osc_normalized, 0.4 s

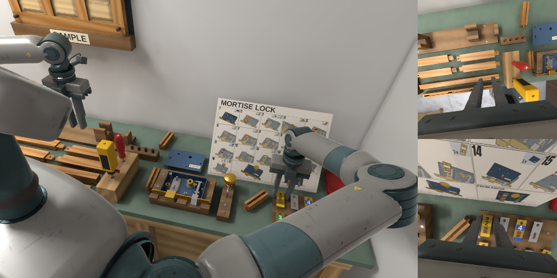R 674 -291 26, -1 0 -100, 28 -96 0, 35. L 425 385 231, -1 0 -100, 28 -96 0, 24. Base. Camera -41 -332 805, 69 34 -64, 47 -88 5

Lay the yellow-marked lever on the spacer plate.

[-0.001, -0.005, -0.003, 0.009, -0.007, 0.000, 0.65, 0.000, 0.000, 0.000, 0.000, 0.000, 0.000, 0.62, 0.000, 0.000, 0.000]
